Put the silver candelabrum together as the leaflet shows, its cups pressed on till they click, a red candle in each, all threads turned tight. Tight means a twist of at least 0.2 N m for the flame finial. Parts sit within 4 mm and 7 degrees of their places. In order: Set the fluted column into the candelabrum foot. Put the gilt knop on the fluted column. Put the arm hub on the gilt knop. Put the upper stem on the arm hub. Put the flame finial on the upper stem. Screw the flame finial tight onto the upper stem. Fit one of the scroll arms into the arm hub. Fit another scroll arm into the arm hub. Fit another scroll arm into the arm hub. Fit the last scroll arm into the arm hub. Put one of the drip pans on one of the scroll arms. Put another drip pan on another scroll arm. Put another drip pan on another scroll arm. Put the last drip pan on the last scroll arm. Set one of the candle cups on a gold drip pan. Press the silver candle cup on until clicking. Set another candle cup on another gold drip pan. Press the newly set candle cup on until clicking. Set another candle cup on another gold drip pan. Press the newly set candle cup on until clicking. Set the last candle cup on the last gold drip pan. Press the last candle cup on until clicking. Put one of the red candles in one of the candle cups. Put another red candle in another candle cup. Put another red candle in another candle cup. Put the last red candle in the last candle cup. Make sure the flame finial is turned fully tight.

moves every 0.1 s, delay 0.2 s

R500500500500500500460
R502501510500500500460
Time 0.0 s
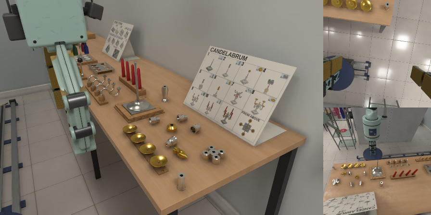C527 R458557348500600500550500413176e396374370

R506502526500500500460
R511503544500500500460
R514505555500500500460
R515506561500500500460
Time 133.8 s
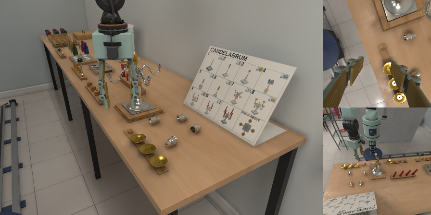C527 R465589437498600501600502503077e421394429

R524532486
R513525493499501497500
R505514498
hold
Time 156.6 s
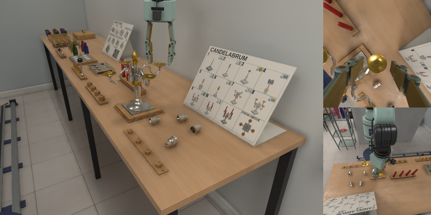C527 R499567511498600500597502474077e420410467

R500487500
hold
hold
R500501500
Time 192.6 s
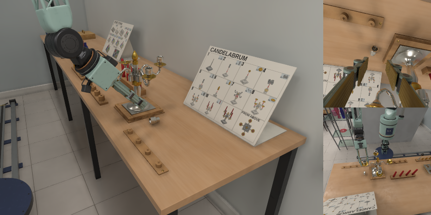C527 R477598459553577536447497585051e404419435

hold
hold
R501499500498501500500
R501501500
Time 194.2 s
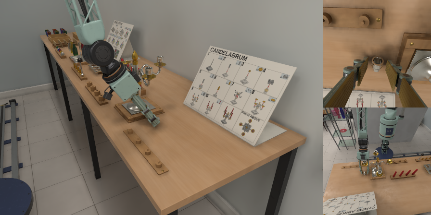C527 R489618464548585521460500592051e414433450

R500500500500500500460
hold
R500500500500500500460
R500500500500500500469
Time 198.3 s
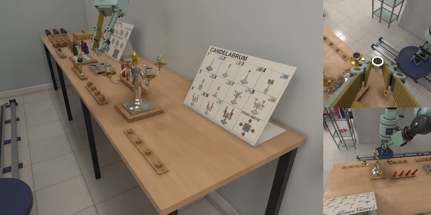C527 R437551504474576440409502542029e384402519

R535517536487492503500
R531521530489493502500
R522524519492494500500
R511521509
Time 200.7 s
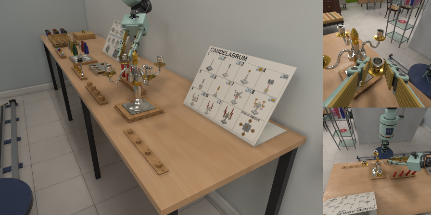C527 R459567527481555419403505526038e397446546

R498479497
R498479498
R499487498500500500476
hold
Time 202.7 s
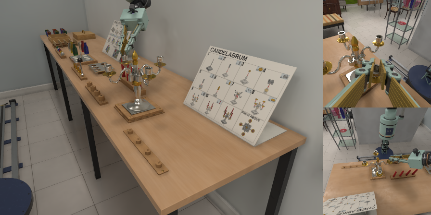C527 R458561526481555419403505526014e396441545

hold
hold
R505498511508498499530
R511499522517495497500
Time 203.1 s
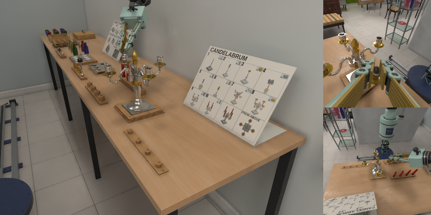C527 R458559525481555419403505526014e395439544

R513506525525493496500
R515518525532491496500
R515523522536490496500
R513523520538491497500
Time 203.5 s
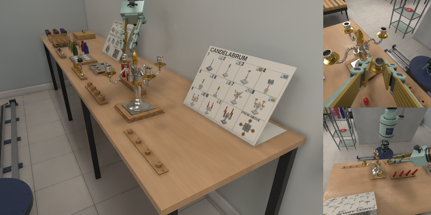C527 R462560533488571431402503520037e391429541

R512525519537491498500
R512526517535492499500
R509523512528494500500
R506520506520497500500
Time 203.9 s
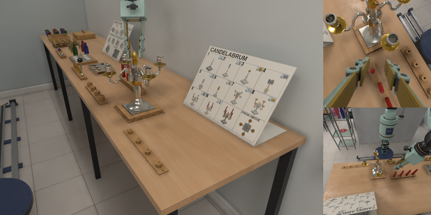C527 R468571542498596471400500507044e389413526

R502513502512499500500
hold
hold
hold
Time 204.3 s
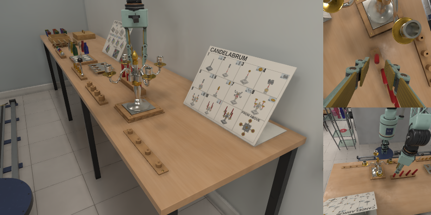C527 R470580545500600498400500501044e393412516

R500514500
R500527500
R500537501
R500540501
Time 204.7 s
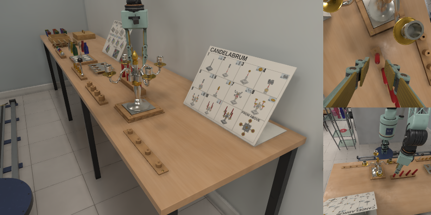C527 R470582545500600500400500501044e394413515

R500541500
R500538500
R499526500
R500516500
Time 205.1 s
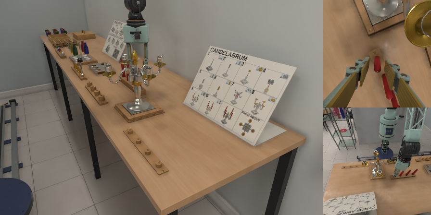C527 R471599545499600500400499501044e400424518

R499508500
hold
hold
R500499500500499499460
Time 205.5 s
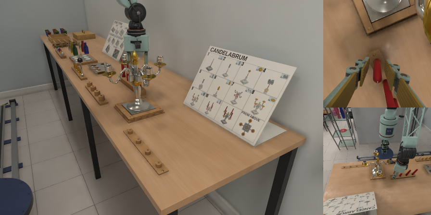C527 R470607545499600500400499501044e403430519

R500500500500499500460
R500500500500500500460
R500501500500500500469
hold
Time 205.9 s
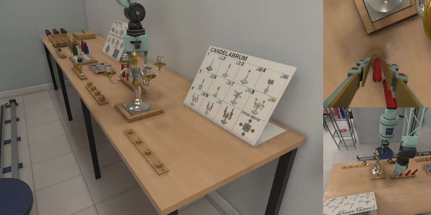C527 R470607545500600500400500500031e403430519

hold
hold
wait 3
R500489500
R500477499
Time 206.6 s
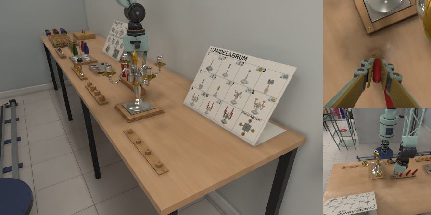C527 R470607545500600500400500500017e403430519

R500466499500501500500
R501462499
R501453496500502501500
R503445491500503502500
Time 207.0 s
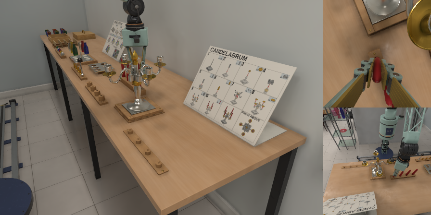C527 R470599545501600500400501501017e400423517

R505442485500503502500
R507444479500503502500
R508448472500504502500
R510453466500505502500
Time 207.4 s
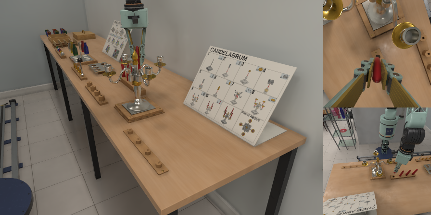C527 R471579543501600501400501504017e392408511

R513459458500505502500
R514464453500505502500
R515472449500505501500
R516477446500505501500
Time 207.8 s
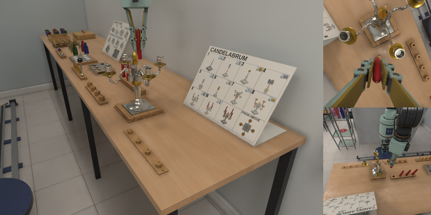C527 R475554527500600502401500511017e386397499

R516483444500504501500
R517487442500504501500
R516491441499504500500
R516495442499504500500
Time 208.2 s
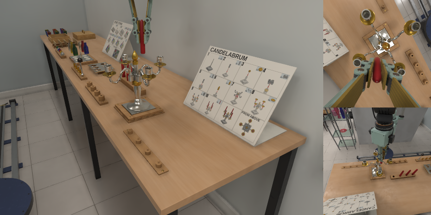C527 R481544504498600504402498518017e386393485

R514502445499504500500
R512508450
R505514468499502500500
R499516487
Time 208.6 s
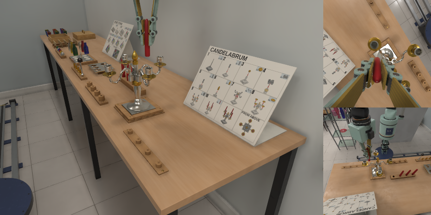C527 R488541478498600505403496524017e389395470

R498511498
hold
hold
hold
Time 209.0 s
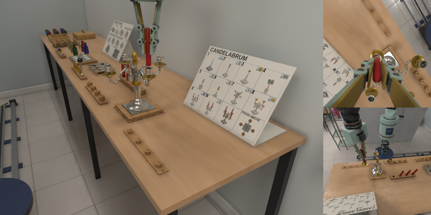C527 R489547469497600505403496525017e392398465

R500503500
R500507501
R500508501
R500507501
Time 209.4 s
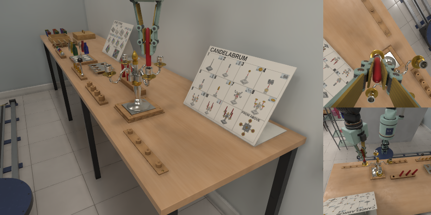C527 R489548469498600504403497525017e392398466

R499509500
R499512500
R500512501
R500508501
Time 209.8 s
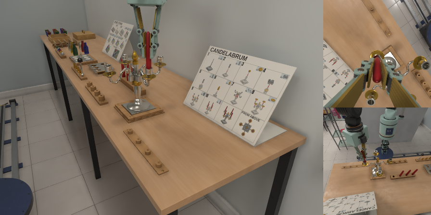C527 R488551470497600504403496525017e394400466

R500504500500500499500
R500501500
hold
hold
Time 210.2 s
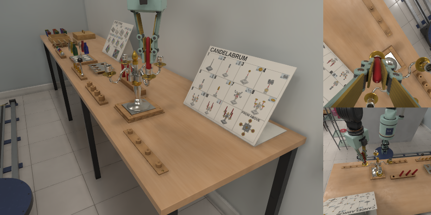C527 R488555470498600504403497525017e395401466

R500500500500500500526
hold
hold
hold
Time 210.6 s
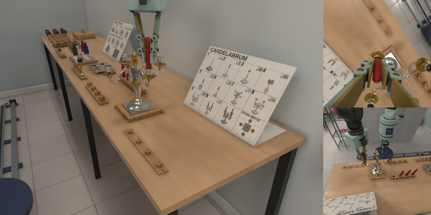C527 R488555470498600504403497525023e395401466

hold
hold
hold
hold
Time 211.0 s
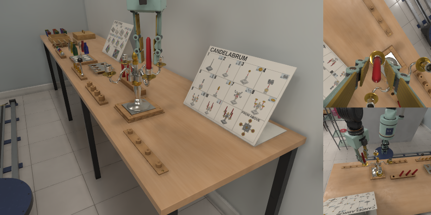C527 R488555470498600504403497525044e395401466

R502491511
R504483525500499500500
R503485543499497500500
R502496555499497500500
R499505562499496500500
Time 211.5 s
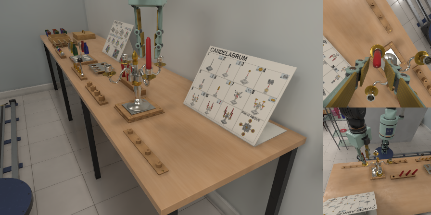C527 R490551477499600504403498524044e394400469

R495508562500495500500
R491510560500495499500
R487513559500495499500
R483515559500495499500
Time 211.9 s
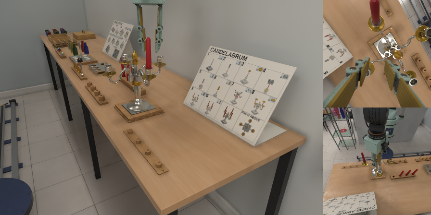C527 R489552504498600502402498518044e394402484

R480516557500495499500
R477517555501495499500
R475519553501495500500
R472521551501495500500
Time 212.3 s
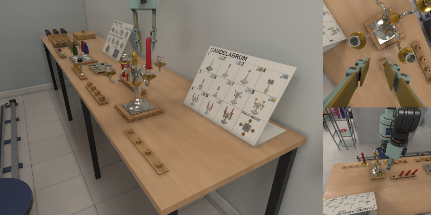C527 R481559530499600500401499510044e392404500

R469523549501496500500
R469525543501497499500
R470528537501497500500
R478527524501498500500
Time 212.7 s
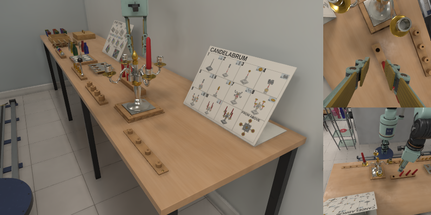C527 R469569552500600499400500504044e389406515

R488523512501499500500
R495512504
R499504501
hold
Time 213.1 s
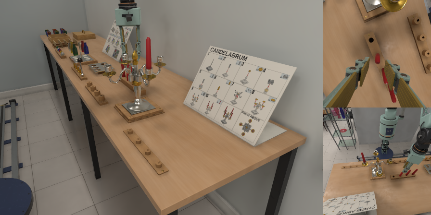C527 R461580561501600499400501501044e387410525

hold
hold
hold
R500512500
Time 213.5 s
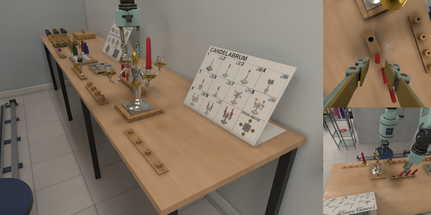C527 R461580562500600500400500501044e388410525

R500526500
R500538500
R500540500
R499540500
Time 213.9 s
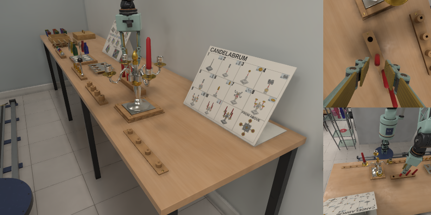C527 R461588562500600500400500501044e390414526

R500537500
R500526500
R500516500
R500507500
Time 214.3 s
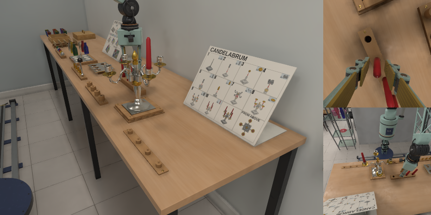C527 R461605561499600499400499501044e396426529

hold
hold
R500500500500499500460
R500501500500499500460
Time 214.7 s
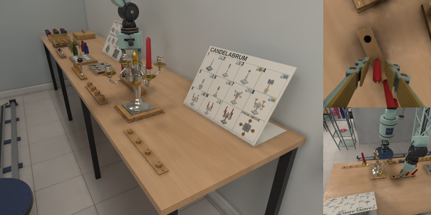C527 R461607562500600500400500501044e397429530

R500500500500500500460
R500499500500501500460
R500500500
hold
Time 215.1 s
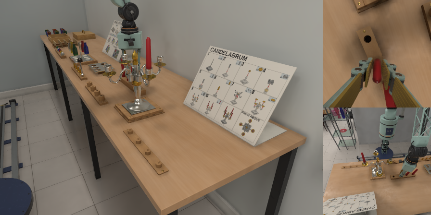C527 R461607562500600500400500500019e397429530

hold
hold
R500489500
R500477500
R499470499
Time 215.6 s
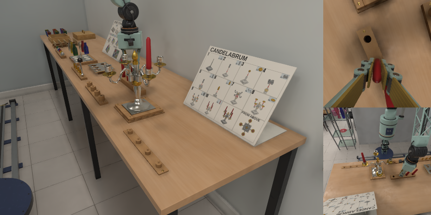C527 R461607561500600500400500501017e397428530

R498469498
R492464491500501501500
R486458483
R479458473500502500500
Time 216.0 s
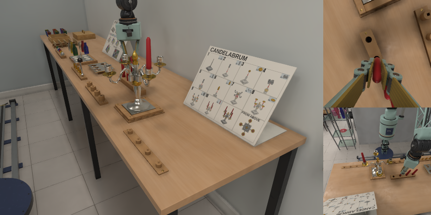C527 R460594561501600500400501501017e393420528

R475461465500504501500
R474464459500504502500
R475466456499504502500
R478469453499505502500
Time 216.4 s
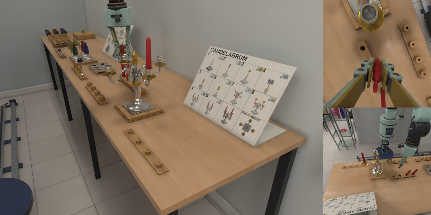C527 R451576548503600502400503505017e383401518

R480471451499505502500
R484472449499505502500
R486473448499506502500
R490474446499506501500
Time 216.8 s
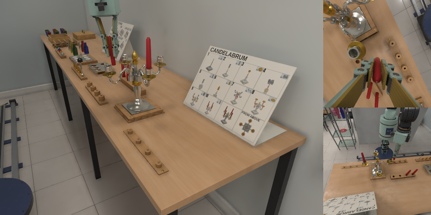C527 R441562527504600503401504512017e372385503

R494476445499505501500
R499478444499504501500
R504480444498504501500
R512485447498503501500
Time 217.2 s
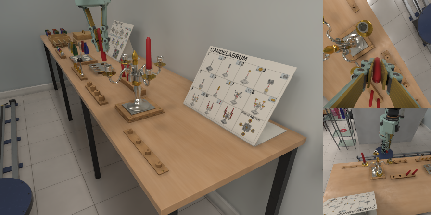C527 R436551504505600504402504520017e364374487

R519491452498503500500
R521500468
R519506485498501500500
R512507496
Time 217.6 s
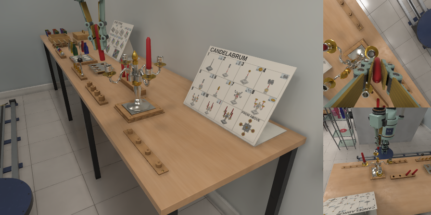C527 R442545482504600505403503525017e361370474

hold
hold
R500504501
R500507501
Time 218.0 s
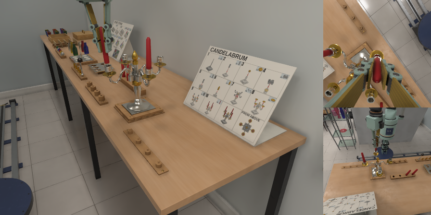C527 R446547480504600503403503525017e366373472

R500508501
R500507500
R501509500500500499500
R501512500
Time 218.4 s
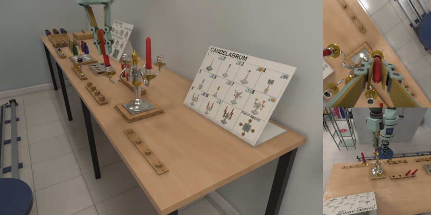C527 R446550481504600503403503525017e367374473

R501512501
R501509500
R500504500
hold
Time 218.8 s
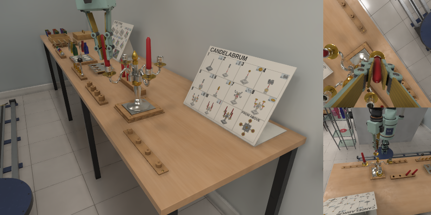C527 R446555481505600502403504525017e370376473

hold
R500500500500500500526
hold
hold
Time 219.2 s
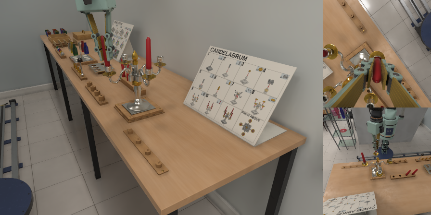C527 R446555481505600503403504525017e370377473

hold
hold
hold
hold
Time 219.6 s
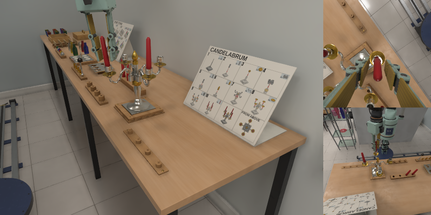C527 R446555481505600503403504525044e370377473

hold
R501492513
R503485528500499501500
R504485545500498501500
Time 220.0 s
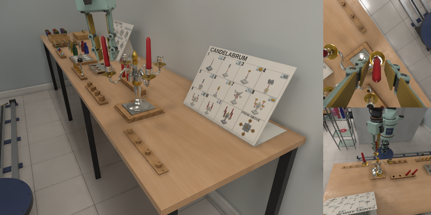C527 R446555481505600503403504525044e370377473

R505491555500497501500
R504498561499496501500
R503504562500495500500
R503509561501495500500
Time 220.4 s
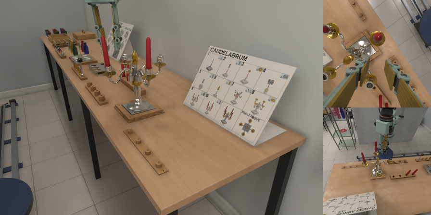C527 R448549502504600502402503522044e368376483

R502511560501495501500
R501514560501495501500
R502517561501494500500
R502519559501494500500
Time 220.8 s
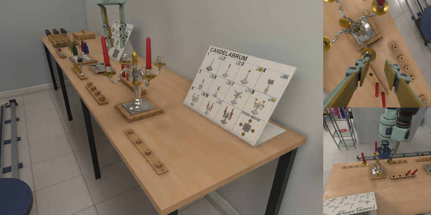C527 R450553528502600500401502514044e371382499

R502521559502495500500
R501524557502496500500
R500526555502496500500
R501530551502496500500
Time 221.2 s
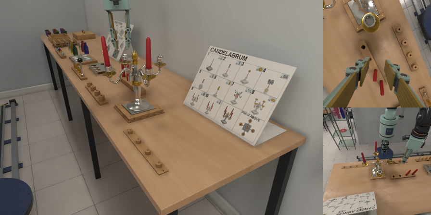C527 R451562555500600499400501507044e375392516

R502533544502497499500
R501530529502498499500
R500524515
R501513505502499499500
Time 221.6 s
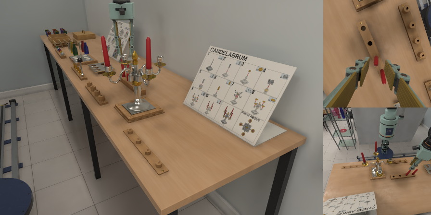C527 R451575575499600498400499502044e380406532

R501504501
R500500499
hold
hold
